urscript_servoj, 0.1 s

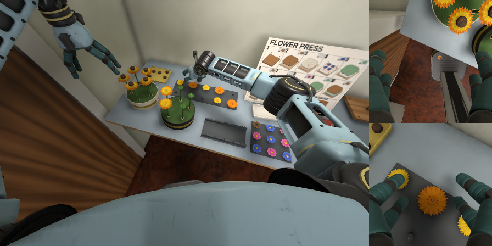R joints 72 27 -81 69 -131 53 -47, 702 -142 72, 62 8 -78, 13 -99 0, 66, tips 19 -41 131, 19 41 131, -19 41 131, -19 -41 131. L joints 92 39 -66 80 -93 115 -50, 531 233 280, 0 0 -100, 0 -100 0, 112, tips 19 66 131, 19 -66 131, -19 -66 131, -19 66 131. Torso joints 666. Base. Camera 122 -10 550, 50 -7 -86, -14 -99 0
servoj([1.2594, 0.4797, -1.4159, 1.2044, -2.2811, 0.9325, -0.8154]) # right
rq_move(105) # right
set_thumb([0.019, -0.041, 0.131]) # right
set_index([0.019, 0.041, 0.131]) # right
set_middle([-0.019, 0.041, 0.131]) # right
set_ring([-0.019, -0.041, 0.131]) # right
servoj([1.6037, 0.6848, -1.1478, 1.3957, -1.6275, 2.0105, -0.8674]) # left
rq_move(0) # left
set_thumb([0.019, 0.066, 0.131]) # left
set_index([0.019, -0.066, 0.131]) # left
set_middle([-0.019, -0.066, 0.131]) # left
set_ring([-0.019, 0.066, 0.131]) # left
set_torso([0.666])
set_base([0.000, 0.000, 0.0000])

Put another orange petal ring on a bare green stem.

servoj([1.2496, 0.4834, -1.4176, 1.1959, -2.2920, 0.9099, -0.8142]) # right
rq_move(104) # right
set_base([0.000, 0.000, 0.0001])
